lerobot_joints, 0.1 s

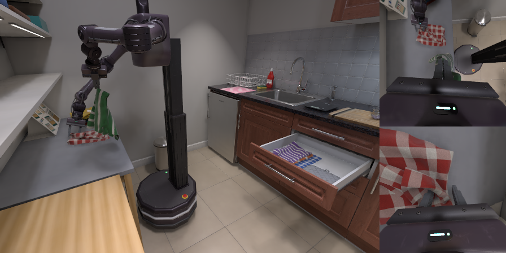R joints 46 29 -87 46 -25 -8 7, 579 -232 809, 37 16 -91, 93 -4 37, 46. L joints 72 59 -73 127 -68 5 57, 382 80 1181, 1 -51 -86, -99 13 -9, 2. Torso joints 945. Base. Camera 445 1198 1356, -46 -80 -39, -86 50 -2
{"right_j1.pos": 45.6, "right_j2.pos": 28.7, "right_j3.pos": -87.0, "right_j4.pos": 45.9, "right_j5.pos": -24.9, "right_j6.pos": -7.6, "right_j7.pos": 7.3, "right_grip.pos": 41, "left_j1.pos": 72.0, "left_j2.pos": 59.0, "left_j3.pos": -73.4, "left_j4.pos": 126.9, "left_j5.pos": -68.0, "left_j6.pos": 4.7, "left_j7.pos": 57.4, "left_grip.pos": 2, "t1.pos": 945.3, "forward.pos": 0.0, "left.pos": 0.0, "turn_left.pos": 0.0}

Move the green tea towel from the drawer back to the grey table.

{"right_j1.pos": 46.7, "right_j2.pos": 30.9, "right_j3.pos": -89.0, "right_j4.pos": 49.4, "right_j5.pos": -24.3, "right_j6.pos": -7.7, "right_j7.pos": 8.9, "right_grip.pos": 41, "left_j1.pos": 72.0, "left_j2.pos": 59.0, "left_j3.pos": -73.4, "left_j4.pos": 127.1, "left_j5.pos": -68.0, "left_j6.pos": 4.7, "left_j7.pos": 57.4, "left_grip.pos": 4, "t1.pos": 945.8, "forward.pos": 0.1, "left.pos": 0.0, "turn_left.pos": 0.0}
